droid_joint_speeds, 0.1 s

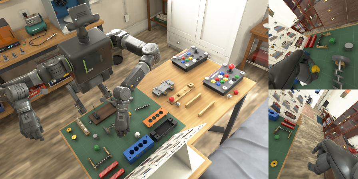R joints 110 101 -73 125 80 -85 40, 371 -461 992, 0 0 -100, 95 -30 0, 19, tips 14 23 124, 15 71 126, 6 43 74, -10 41 66, -22 39 60. L joints 103 5 -100 83 71 -50 42, 532 -142 846, 0 0 -100, -70 71 -1, 12, tips 15 -26 124, 15 -64 125, 7 -44 70, -10 -40 61, -21 -39 56. Torso joints 193. Base. Camera 1076 -390 1735, -59 40 -70, 64 77 -10

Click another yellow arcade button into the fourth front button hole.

[-0.03, 0.01, -0.06, 0.01, -0.03, 0.06, 0.01, 0.81, 0.000, 0.000, 0.000, 0.000, 0.000, 0.000, 0.000, 0.000, 0.000, 0.000, 0.000, 0.000, 0.000, 0.000, 0.000, 0.17, 0.54, -0.06, 0.61, 0.06, 0.00, 0.06, 1.00, 0.000, 0.000, 0.000, 0.000, 0.000, 0.000, 0.000, 0.000, 0.000, 0.000, 0.000, 0.000, 0.000, 0.000, 0.000, 0.015, 0.000, 0.000, 0.00]
